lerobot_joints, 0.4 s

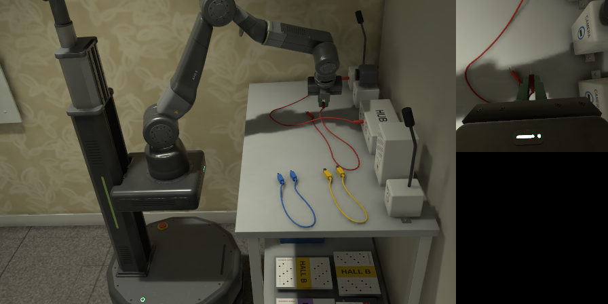R joints -12 39 70 27 66 -84, 611 154 61, 2 42 -91, 100 -5 0, 10. Torso joints 309. Base. Camera 451 -1299 843, -11 83 -55, 99 7 -9
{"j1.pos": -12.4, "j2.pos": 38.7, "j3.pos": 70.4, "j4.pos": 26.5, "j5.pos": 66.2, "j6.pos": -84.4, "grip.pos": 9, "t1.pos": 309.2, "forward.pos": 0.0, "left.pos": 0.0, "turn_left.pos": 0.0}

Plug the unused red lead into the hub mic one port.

{"j1.pos": -9.1, "j2.pos": 33.7, "j3.pos": 76.9, "j4.pos": 22.6, "j5.pos": 53.2, "j6.pos": -57.5, "grip.pos": 0, "t1.pos": 309.2, "forward.pos": 0.1, "left.pos": 0.1, "turn_left.pos": 0.0}
